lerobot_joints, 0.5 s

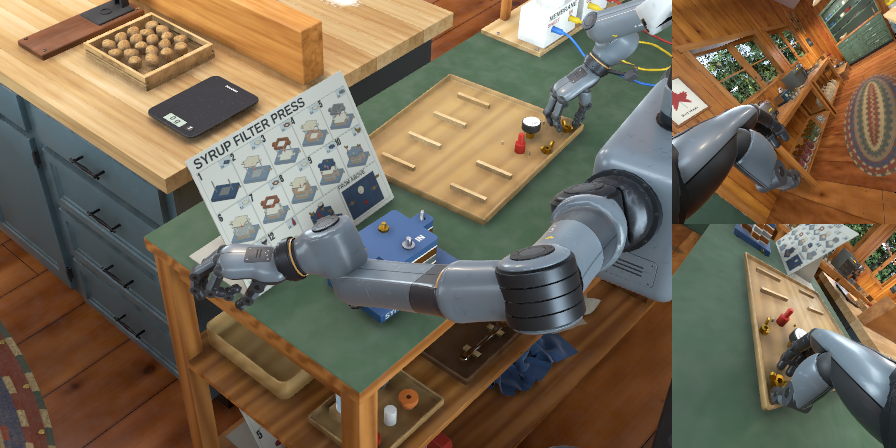R joints 55 103 -92 87 158 -45 -92, 433 -549 27, -1 0 -100, 65 76 0, 26, tips 17 26 123, 25 68 124, 6 68 124, -13 40 67. L joints 66 122 -93 124 13 -38 107, 550 509 268, 38 24 -89, -77 -45 -45, 46, tips 17 -15 124, 26 -78 125, 6 -78 125, -13 -40 67. Torso joints 707. Base. Camera -220 1238 1294, 46 -61 -65, -81 -58 -3
{"right_j1.pos": 54.9, "right_j2.pos": 103.3, "right_j3.pos": -91.6, "right_j4.pos": 86.7, "right_j5.pos": 157.6, "right_j6.pos": -45.2, "right_j7.pos": -92.2, "right_grip.pos": 27, "right_thumb_x.pos": 16.8, "right_thumb_y.pos": 25.7, "right_thumb_z.pos": 123.2, "right_index_x.pos": 25.4, "right_index_y.pos": 68.0, "right_index_z.pos": 124.4, "right_middle_x.pos": 5.6, "right_middle_y.pos": 68.1, "right_middle_z.pos": 124.2, "right_ring_x.pos": -13.1, "right_ring_y.pos": 40.1, "right_ring_z.pos": 66.9, "left_j1.pos": 65.6, "left_j2.pos": 122.2, "left_j3.pos": -92.8, "left_j4.pos": 124.4, "left_j5.pos": 13.0, "left_j6.pos": -38.2, "left_j7.pos": 106.9, "left_grip.pos": 48, "left_thumb_x.pos": 16.8, "left_thumb_y.pos": -15.1, "left_thumb_z.pos": 123.9, "left_index_x.pos": 26.4, "left_index_y.pos": -77.9, "left_index_z.pos": 124.5, "left_middle_x.pos": 5.6, "left_middle_y.pos": -78.1, "left_middle_z.pos": 124.6, "left_ring_x.pos": -13.1, "left_ring_y.pos": -40.0, "left_ring_z.pos": 66.7, "t1.pos": 706.9, "forward.pos": 0.0, "left.pos": 0.0, "turn_left.pos": 0.0}

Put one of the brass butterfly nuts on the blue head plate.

{"right_j1.pos": 53.8, "right_j2.pos": 101.7, "right_j3.pos": -91.6, "right_j4.pos": 85.2, "right_j5.pos": 158.6, "right_j6.pos": -44.8, "right_j7.pos": -93.6, "right_grip.pos": 27, "right_thumb_x.pos": 16.8, "right_thumb_y.pos": 26.3, "right_thumb_z.pos": 123.4, "right_index_x.pos": 25.4, "right_index_y.pos": 67.6, "right_index_z.pos": 124.6, "right_middle_x.pos": 5.6, "right_middle_y.pos": 67.7, "right_middle_z.pos": 124.3, "right_ring_x.pos": -13.1, "right_ring_y.pos": 40.1, "right_ring_z.pos": 67.1, "left_j1.pos": 65.6, "left_j2.pos": 122.1, "left_j3.pos": -92.7, "left_j4.pos": 124.4, "left_j5.pos": 13.1, "left_j6.pos": -38.3, "left_j7.pos": 106.8, "left_grip.pos": 48, "left_thumb_x.pos": 16.9, "left_thumb_y.pos": -15.1, "left_thumb_z.pos": 124.0, "left_index_x.pos": 26.0, "left_index_y.pos": -77.7, "left_index_z.pos": 124.5, "left_middle_x.pos": 5.6, "left_middle_y.pos": -78.1, "left_middle_z.pos": 125.1, "left_ring_x.pos": -13.3, "left_ring_y.pos": -40.4, "left_ring_z.pos": 66.3, "t1.pos": 706.9, "forward.pos": 0.0, "left.pos": 0.0, "turn_left.pos": 0.0}
